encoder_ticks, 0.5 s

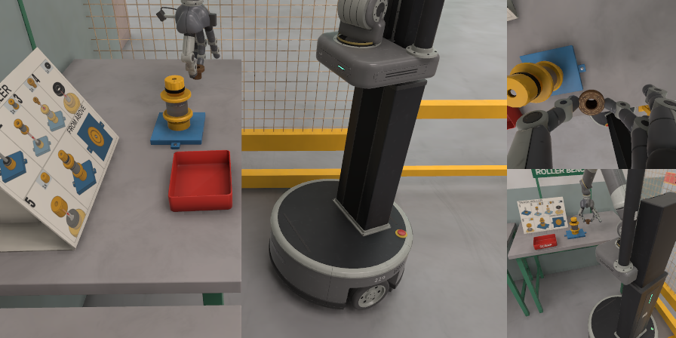R joints -20 24 -32 107 -2 62 89, 567 -57 1011, 1 0 -100, -56 -83 0, 40, tips 0 -33 175, 30 97 176, 0 31 178, -30 105 172. Torso joints 764. Camera 850 1088 1490, -31 -75 -59, -93 37 1
1817,2316,1681,3268,2030,2755,3057,40,0,-33,175,30,97,176,0,31,178,-30,105,172,764

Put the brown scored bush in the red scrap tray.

1691,2275,1727,3280,1979,2776,3117,25,0,-10,168,30,96,176,0,-4,164,-30,109,170,764
